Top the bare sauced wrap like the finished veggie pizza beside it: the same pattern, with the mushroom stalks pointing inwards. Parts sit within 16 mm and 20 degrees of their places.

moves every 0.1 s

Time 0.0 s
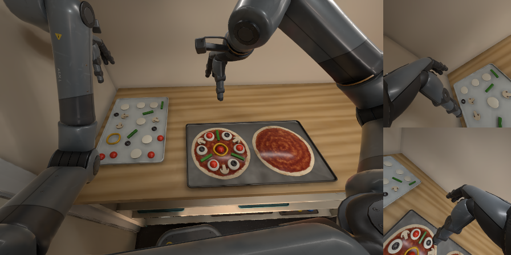C551 R517563346499600500488500599096t517487622i529606624m506607625r482607621e600550300 L424564367499600500513500401096t517513622i529394623m506393625r482393621e425586290 E492551

hold
E492500
E472500
E442499
E409499
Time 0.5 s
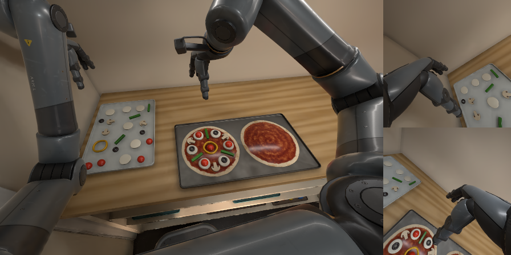C551 R500563347499600500473500596096t517487622i529606624m506607625r482607621e589550315 L404564355500600500528500404096t517513622i529394623m506393625r482393621e417586279 E484551

E381499
E360499
E349498
E347498
E355498
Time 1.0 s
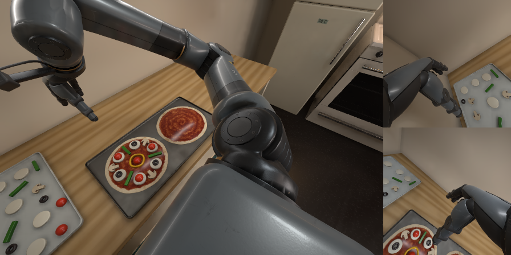C550 R418563315499600500414500551096t517487622i529606624m506607625r482607621e505550353 L344564254500600500587500450096t517513622i529394623m506393625r482393621e406587208 E440550

E373499
E400499
E433500
hold
hold
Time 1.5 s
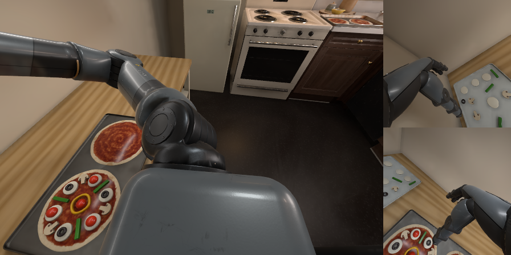C550 R389563272499600500400500509096t517487622i529606624m506607625r482607621e451550344 L349564185500600500600500492096t517513622i529394623m506393625r482393621e424587170 E415550

hold
hold
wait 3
E505500
E520499
E543499
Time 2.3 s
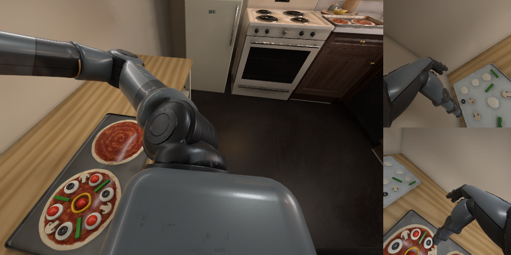C550 R391563276499600500401500512096t517487622i529606624m506607625r482607621e455550345 L347564190500600500599500489096t517513622i529394623m506393625r482393621e422587173 E417550

E570499
E597498
E621498
E642498
E657498
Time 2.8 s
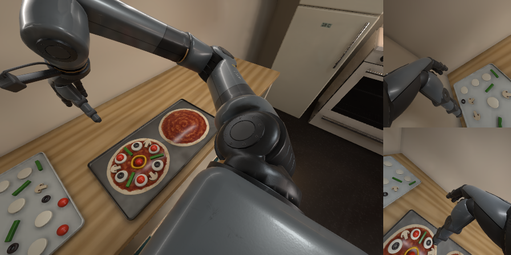C549 R435563328499600500425500566096t517487622i529606624m506607625r482607621e527551350 L351564282500600500576500435096t517513622i529394623m506393625r482393621e403587225 E451549

E668497
E674497
E673497
E667497
E656498
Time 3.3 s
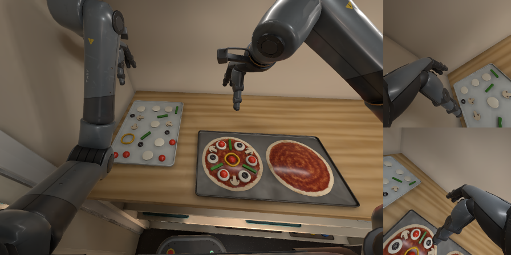C548 R540563339499600501508500600096t517487622i529606624m506607625r482607621e612551278 L453564379500600500493500400096t517513622i529394623m506393625r482393621e438587303 E504549

E639498
E618498
E593498
E565499
E537499
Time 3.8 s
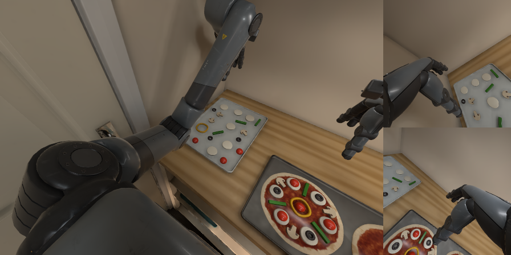C548 R592564301500600501559500580096t517487622i529606624m506607625r482607621e621551210 L539565380500600500441500419096t517513622i529394623m506393625r482393621e487587324 E536548

hold
hold
hold
hold
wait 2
B499500499
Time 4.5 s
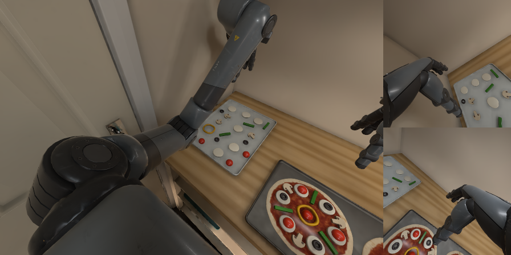C548 R595564297500600501562500578096t517487622i529606624m506607625r482607621e620551206 L544565379500600500438500421096t517513622i529394623m506393625r482393621e490587324 E538548

B493500494
B483500484
B471501472
L499496495 B460501461
R499498494 B451502454
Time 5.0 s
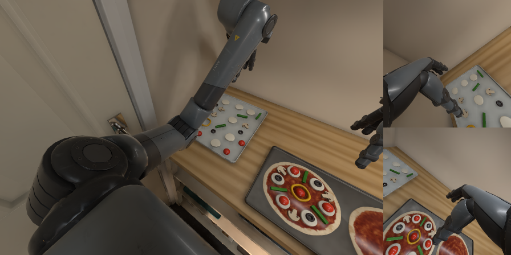C548 R595564297500600500562500578096t517487622i529606623m506607625r482607621e622551210 L545565379500600500438500421096t517513622i529394623m506393625r482393621e490587326 E538548

B444503449
L499500499 B439503444
B436503443
B435503442
B435504442
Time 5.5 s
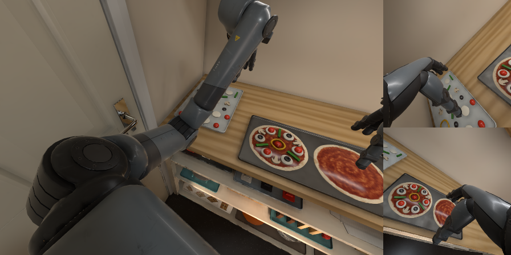C548 R595564297500600501562500578096t517487622i529606623m506607625r482607621e623551211 L545565379500600500438500421096t517513622i529394623m506393625r482393621e490587327 E538548

B439503445
B445503452
B453502459
B462502466
B472501476
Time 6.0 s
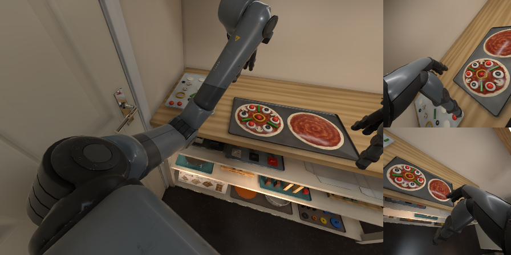C548 R595564297500600501562499578096t517487622i529606623m506607625r482607621e622551209 L545564379500600501438500421096t517513622i529394623m506393625r482393621e491588326 E538548

R501501503 B483501487
L500502503 B495501495
R500501504 L499502504 B503500492
B509500481
L502501501 B513500466
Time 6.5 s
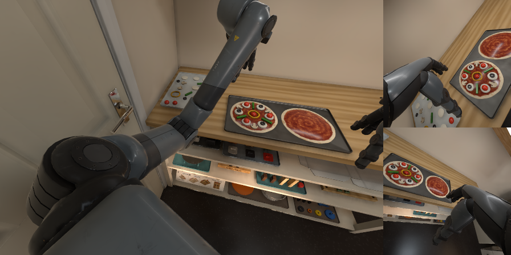C548 R595564297500600501562500578096t517487622i529606623m506607625r482607621e621551206 L544565379500600500439500421096t517513622i529394623m506393625r482393621e489588323 E538548

R503500497 L503499498 B518500454
L504499497 B522499443
B525499435
B528498429
B531498425
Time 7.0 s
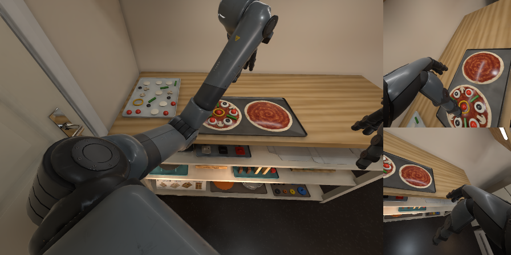C548 R595564297500600501562499578096t517487622i529606623m506607625r482607621e620551208 L545565379500600500438500421096t517513622i529394623m506393625r482393621e487587322 E538548

B532498421
B532498420
L501499499 B532497419
B531497422
B530498428
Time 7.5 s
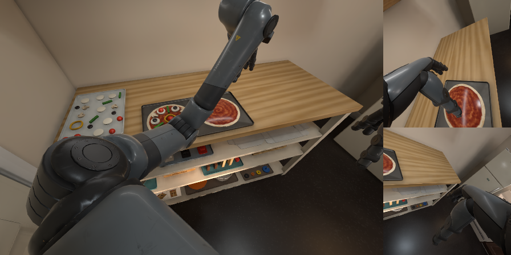C548 R595564297500600501562500578096t517487622i529606623m506607625r482607621e620551208 L545565379500600500438500421096t517513622i529394623m506393625r482393621e487587323 E538548

B527498436
L498500500 B524498443
B520499452
L498499499 B515499465
B510499476
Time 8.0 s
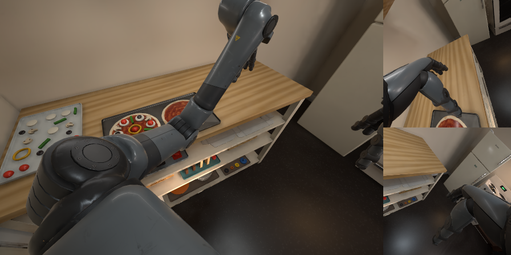C548 R595564297500600501562500578096t517487622i529606623m506607625r482607621e620551206 L545565379499600500438500421096t517513622i529394623m506393625r482393621e488587323 E538548

R497499500 L497499500 B506499487
R497499501 L496499500 B503499500
B505499514
B512500528
L500501502 B518500542
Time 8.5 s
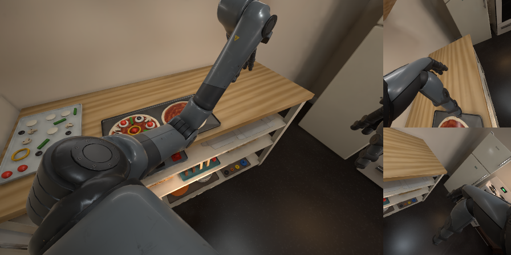C548 R595563297500600501562499578096t517487622i529606623m506607625r482607621e620551204 L544564379500600501438500421096t517513622i529394623m506393625r482393621e492588324 E538548

B523501553
R500501503 L499502503 B528501562
B531501570
R498499501 L498500501 B533502575
B534502579
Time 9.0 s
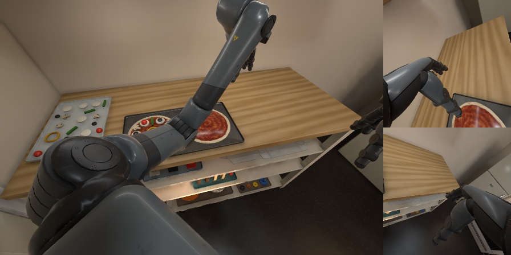C548 R594564297500600501562499578096t517487622i529606623m506607625r482607621e618551201 L544565379500600500439500421096t517513622i529394623m506393625r482393621e492588323 E538548

R499500501 B534502578
B533502575
B531502569
B527502561
B522501550
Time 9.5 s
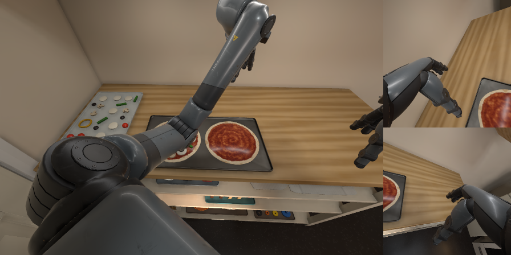C548 R594564297500600500562500578096t517487622i529606623m506607625r482607621e619551202 L544565379500600500438500421096t517513622i529394623m506393625r482393621e491588323 E538548

L500498498 B517501538
B511501523
R500499497 L501499497 B505501510
R501499497 L501499497
hold
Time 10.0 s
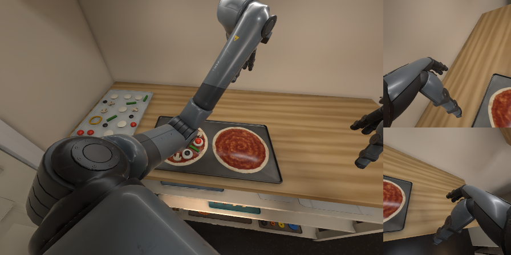C548 R595564297500600501562500578096t517487622i529606623m506607625r482607621e620551206 L544565379500600500438500421096t517513622i529394623m506393625r482393621e490588324 E538548

hold
hold
hold
hold
hold
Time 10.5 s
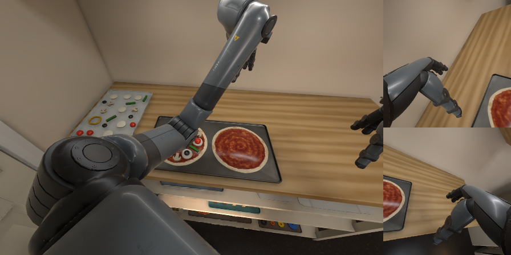C548 R595564297500600501562500578096t517487622i529606623m506607625r482607621e620551206 L544565379500600500438500421096t517513622i529394623m506393625r482393621e490588324 E538548

B500500500
hold
R500501500e500497498 L500501500e498499498
Re500495497 Le497497496
Re500493496 Le496496495
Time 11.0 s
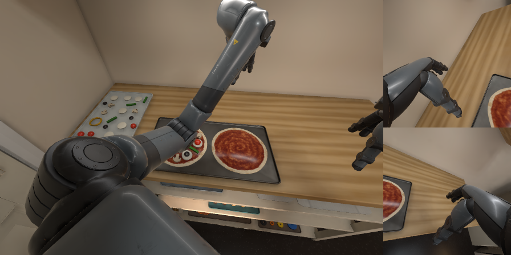C548 R595567297500600501562500578096t517487622i529606623m506607625r482607621e620553205 L544568379500600500439500421096t517513622i529394623m506393625r482393621e490590323 E538548

Re500491495 Le495495495
Re500489495 Le494494494
Re499489494 Le494493493
Re499488494 Le493492492
Re499487494 Le493492492
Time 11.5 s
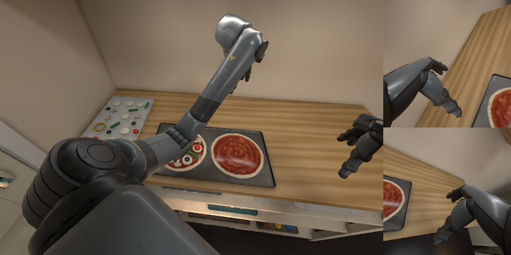C548 R595577297500600501562500578096t517487622i529606623m506607625r482607621e620557202 L544578379500600500438500421096t517513622i529394623m506393625r482393621e486596320 E538548

Re499488495 Le494492493
R499500500e499489495 L500500500e494492494
Re499490496 Le495492494
Re499492496 Le496493495
Re499494497 L500500500e497495496
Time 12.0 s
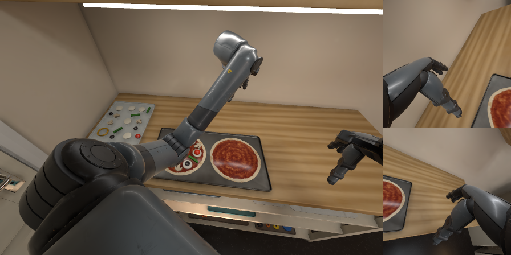C548 R595585297500600501562500578096t517487622i529606623m506607625r482607621e620560200 L544586379499600500438500421096t517513622i529394623m506393625r482393621e483601316 E538548

R500499499 L500498500e498497498
hold
L499500500
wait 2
L500499500
hold
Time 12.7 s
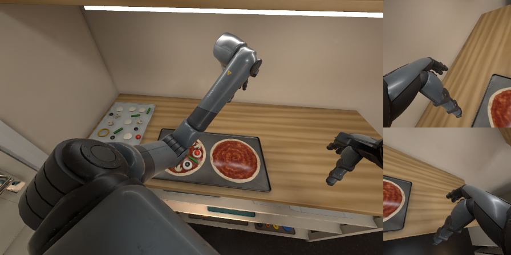C548 R595586297500600501562500578096t517487622i529606623m506607625r482607621e620560200 L544587379500600500438500421096t517513622i529394623m506393625r482393621e483601316 E538548

Lm500507500r500502500
Lm500533495r502520501
Lm500555474r504551488
Li500501500m500552458r505562459
Lm500529461r503544450
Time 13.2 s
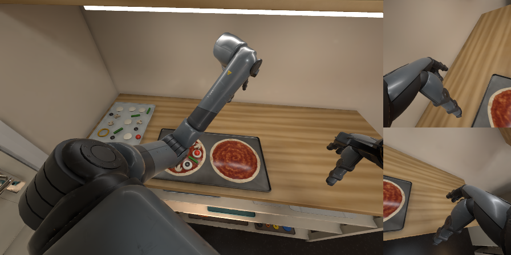C548 R595586297500600501562500578096t517487622i529606623m506607625r482607621e620560200 L544587379499600500438500421073t517513622i529395624m506452593r487454596e483601316 E538548

Lm500510477
Lm500503491r500503485
Lm500501494r500501494
L499500500t500497501i499508502r500499495
L497501500500499500500t500492502i499513502
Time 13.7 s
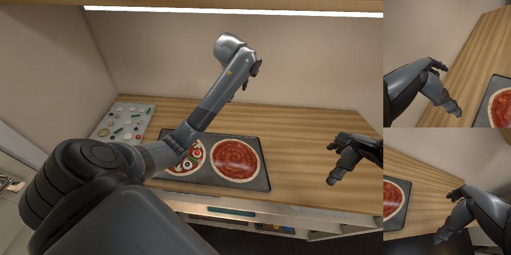C548 R595586297500600501562500578096t517487622i529606623m506607625r482607621e619560200 L544587379500600500439500421067t517512622i529399625m506456575r487460568e483601316 E538548

R501500499 L493501501500498500500t500489502i499515501r500499498
R502500498 L486502502500496500500t500489501i499511500
R503500497500501500500 L479504503500494500500t500488500i499510500
R504500496 L471506504500491500500t500490500i499511500
R505500496500501500500 L463508506500489500500t500490500i499511500
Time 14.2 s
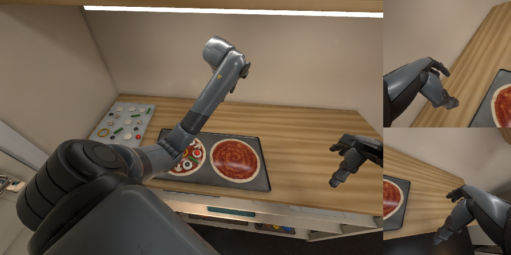C548 R596586296500600501563500578096t517487622i529606623m506607625r482607621e619559198 L533589380500600501448500414040t517494624i527419625m506456575r487460567e478604314 E538548

R506500495500501500500 L454510507500486500500t500490500i499511500
R507499494500502500500 L447512508499484500500t500491500i499512500
R507499493 L441514509499482500500t500492500i499512500
R508500492500502500500 L438515509500481500500t499492500i499507500
R508500491500502500500 L437515509500481501500t500491500i500504500
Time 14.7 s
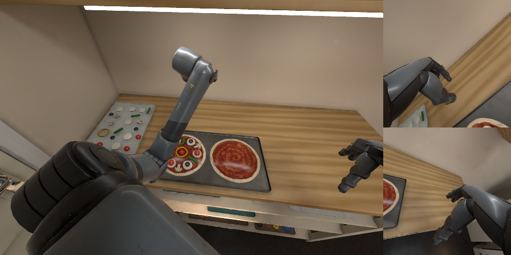C548 R601586292500600501566500575096t517487622i529606623m506607625r482607621e619558193 L502597385500600500478500402019t517481624i525434625m506456575r487460567e466611308 E538548

R509500491500502500500 L437515509500481501500t500489500
R509500492500502500500 L437515509500481500500t500498499i499504499r500500499
R509500491500502500500 L437515510500481500500t500498499i500505499m500500497r500500497
R509500491500502500500 L438516510500481501500t500499500i500500499m500499500r500501500
R508500491500502500500 L438517509499481501500t500495499i500502499m500500499r500500499
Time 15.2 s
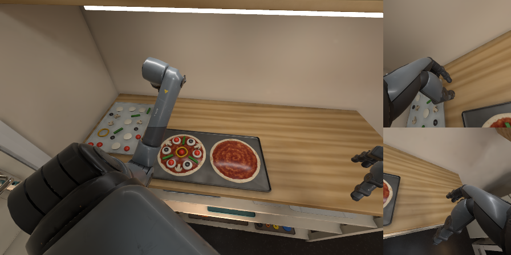C548 R605586287500600501568499573096t517487622i529606623m506607625r482607621e618555186 L468605390500600500514500401011t517475624i525438624m506456574r487460566e454615301 E538548

R508500492500502500500 L438517509500481501500m500500498r500500499
R507500492 L438517509500481501500m500500497r500500497
R507500492500502500500 L441518509500482501500m500500497r500500497
R506500492 L446518508500483500500m500500498r500499498
R505500494500501500500 L453517507500485500500m500500498r500499498e487498497
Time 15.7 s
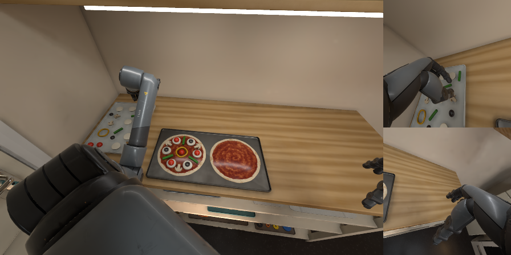C548 R609586283500600501570499571096t517487622i529606623m506607625r482607621e617552180 L436614395501600499546499411006t517471622i525440624m506456570r487459562e446615298 E538548

R505500495499501500500 L461516506500487501500
R504500495 L470514505501490501500t500501501i500496501m500500505r500501505
R503500496500501500500 L479513503501493501500
R503500497 L487510502500495501500
L493508501500497500500
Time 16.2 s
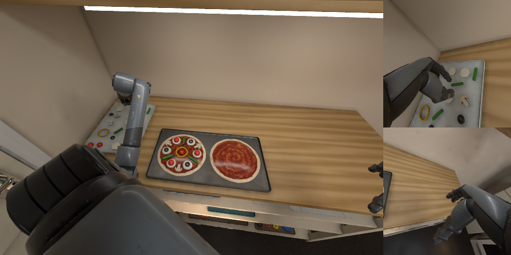C548 R611586281500600501571500570096t517487622i529606623m506607625r482607621e616550177 L423621397500600500559500419009t517472623i525436625m506456575r487460567e442615297 E538548

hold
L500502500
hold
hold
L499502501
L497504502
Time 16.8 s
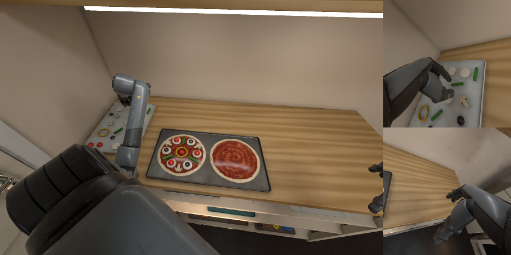C548 R611586281500600501571500570096t517487622i529606623m506607625r482607621e616550177 L422623397500600500559500419009t517472623i525436625m506456575r487460567e442615297 E538548

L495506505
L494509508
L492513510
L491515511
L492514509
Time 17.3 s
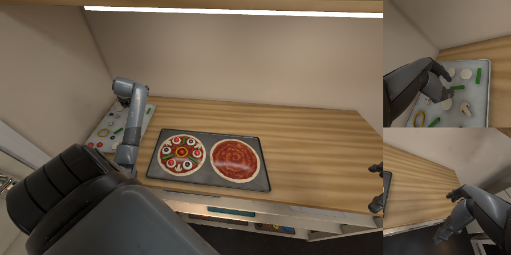C548 R611586281500600501571500570096t517487622i529606623m506607625r482607621e616550177 L418629402500600500559499419009t517472623i525436625m506456575r487460567e441614299 E538548

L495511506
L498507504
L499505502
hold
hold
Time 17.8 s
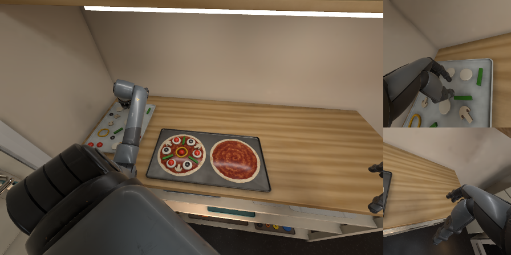C548 R611586281500600501571500570096t517487622i529606623m506607625r482607621e616550177 L417632404500600500559500419009t517472623i525436625m506456575r487460567e441614299 E538548

hold
L503502495500501500500t500499500
L505504490500502500500t500496499i500503499m500500498r500499498
L505505490t500498500i500502500m500500501r500499500
L504504492500501500500t500498500m500501500
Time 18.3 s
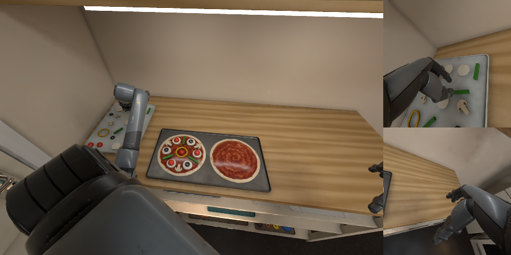C548 R611586281500600501571500570096t517487622i529606623m506607625r482607621e616550177 L419634400500600500558500418006t517469623i525438624m506456574r487459566e442615296 E538548

L503503494t500498500i500502500m500500498r500500499
L502502496t500500501i500501500m500500501r500501500
Lt500498500i500502500m500499500
Lt500501500i500499500m500500502
hold
Lt500501500i500499500
L500501500
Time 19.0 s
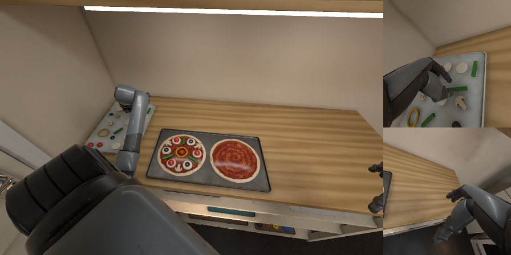C548 R611586281500600501571500570096t517487622i529606623m506607625r482607621e616550177 L420635399500600500557500418005t517469623i525438624m506456575r487460566e442616294 E538548

L499507499
L499513498500498501500
L500514498
L500511500
L500506500
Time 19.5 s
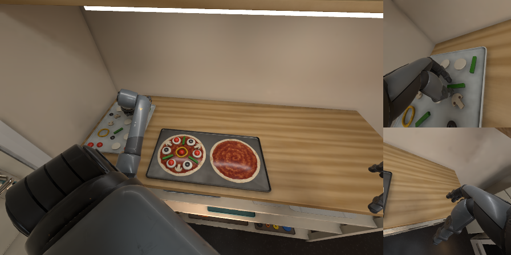C548 R611586281500600501571500570096t517487622i529606623m506607625r482607621e616550177 L419640398499600500559500419005t517469623i525438625m506456575r487460566e443617292 E538548

hold
L500502500t500497500i500502500m500500499
Lt500496499i500503499m500500497r500499498
Lt501495499i500504499r500500497
Lt501494499i500504499m500500497r500500497
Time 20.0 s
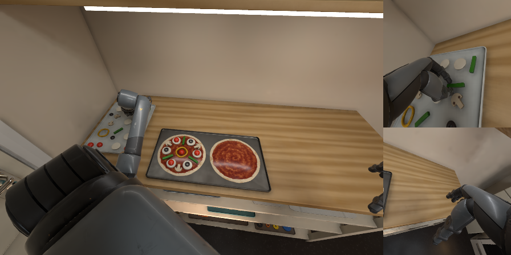C548 R611586281500600501571500570096t517487622i529606623m506607625r482607621e616550177 L419640398500600500559500419001t517466623i525441624m506456573r487460564e443617292 E538548

Lm500500497r500500497
Lm500500497r500500497
Lt500496499i500503499m500500497r500500497
Lm500500497r500499498
Lm500500497r500499498
hold
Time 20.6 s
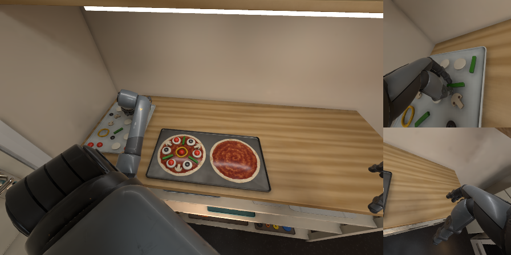C548 R611586281500600501571500570096t517487622i529606623m506607625r482607621e616550177 L419640398500600500559500419000t517465623i524442624m506456567r487459560e443617292 E538548

Lr500499499
hold
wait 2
L499498500
L499495500
L500491501i500503499
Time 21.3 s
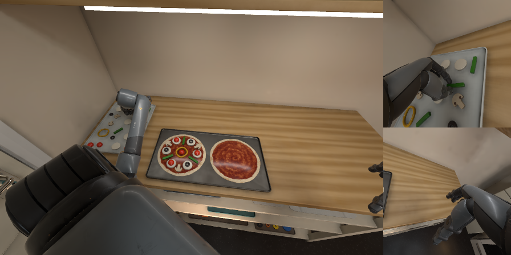C548 R611586281500600501571500570096t517487622i529606623m506607625r482607621e616550177 L419639398500600500559500419000t517465623i524442624m506456566r487458559e443617292 E538548

L502488500500501500500
L507485497500504500500
L515484495500508500500
L527487491500513500500
L537489488500517499500e500505488
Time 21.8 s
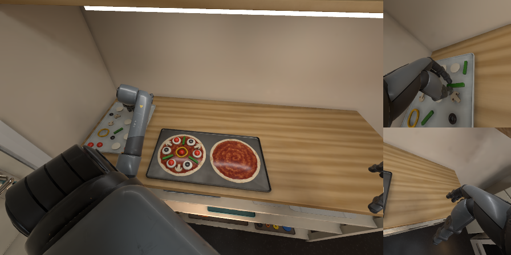C548 R611586281500600501571500570096t517487622i529606623m506607625r482607621e616550177 L428632395499600500546501411000t517465623i524442624m506456566r487458559e443618291 E538548

L547493485499521499500e501505485
L554496482499524500500e503505483
L559498481500525500500e504505483
L561499481500526499500
L561500480500526499500
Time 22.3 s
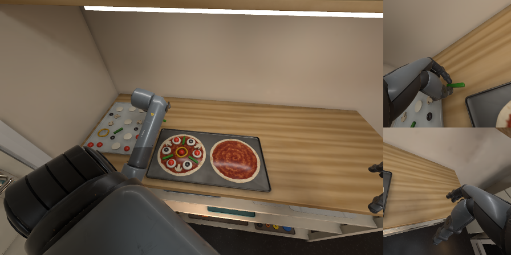C548 R611586281500600501571500570096t517487622i529606623m506607625r482607621e616550177 L459630386499600500502500400000t517465623i524442624m506456566r487458559e444620283 E538548

L561500481500526499500
L562500481500527499500
L562500480500527499500
L562500480499527499500
L562500481499526499500t501497499
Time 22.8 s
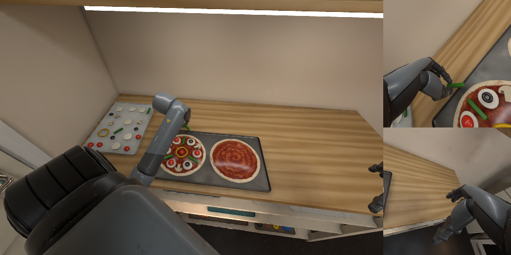C548 R611586281500600501571500570096t517487622i529606623m506607625r482607621e616550177 L493630375499600500453500412000t517465623i524442624m506456566r487458559e447621281 E538548

L561500481500526500500
L562500481500527500500
L562499481500527499500
L561499480500526499500
L558500481500525499500
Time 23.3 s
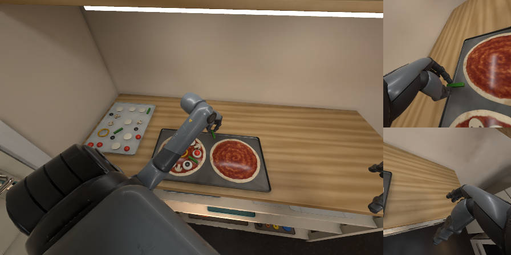C548 R611586281500600501571500570096t517487622i529606623m506607625r482607621e616550177 L526630364499600501417500444000t517465623i524442624m506456566r487458559e454620289 E538548

L554500483500523499500
L546501486500520499500
L538501488500517499500
L530501491500513499500
L522501493500509500500
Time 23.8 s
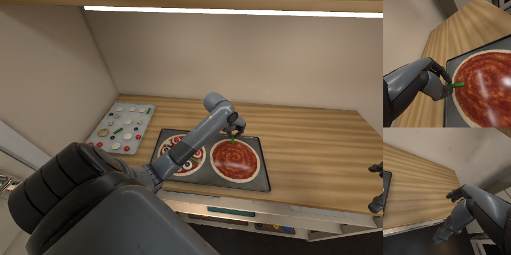C548 R611586281500600501571500570096t517487622i529606623m506607625r482607621e616550177 L548631357500600501404500474000t517465623i524442624m506456566r487458559e463617297 E538548

L512502496500506500500
L505503498
L501503500499501499500
hold
L499500500500500500500
